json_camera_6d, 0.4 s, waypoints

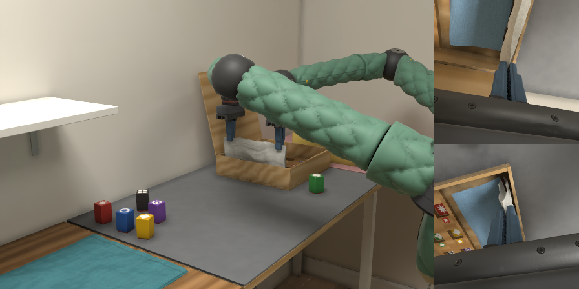R 208 4 1658, 0 97 24, -61 19 -77, 2. L 48 -24 1777, 0 97 24, -61 19 -77, 2. Base. Camera 564, -1 -97 -25
{"right": {"position": [0.208, 0.004, 1.658], "rotation": [0.794, 0.145, -0.591, -0.608, 0.188, -0.771], "gripper": 0.002}, "left": {"position": [0.048, -0.024, 1.777], "rotation": [0.794, 0.144, -0.590, -0.607, 0.190, -0.771], "gripper": 0.002}, "base": [0.000, 0.000, 0.000]}

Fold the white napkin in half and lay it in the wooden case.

{"right": {"position": [0.221, 0.019, 1.680], "rotation": [0.793, 0.143, -0.592, -0.608, 0.133, -0.783], "gripper": 0.005}, "left": {"position": [0.061, -0.008, 1.799], "rotation": [0.795, 0.139, -0.591, -0.606, 0.132, -0.784], "gripper": 0.005}, "base": [0.000, 0.000, 0.000]}
